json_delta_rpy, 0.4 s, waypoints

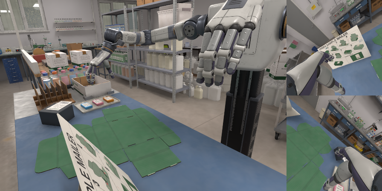R 483 -492 207, -4 1 -100, 99 -13 -5, 96, tips 15 -12 123, 21 106 124, 4 106 125, -13 107 122, -28 104 102. L 589 135 345, 0 0 -100, -100 0 0, 96, tips 15 12 123, 21 -106 124, 4 -106 125, -13 -107 122, -28 -104 102. Base. Camera 933 279 428, -64 -68 -35, -71 70 -5

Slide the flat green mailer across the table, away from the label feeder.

{"right": {"position": {"x": -42.4, "y": -9.5, "z": -104.6}, "rotation": {"roll": 0.4, "pitch": 5.2, "yaw": -3.4}}, "left": {"position": {"x": 0.0, "y": -0.1, "z": 0.2}}, "base": {"forward": 0.0, "left": 0.1, "turn_left": 0.0}}
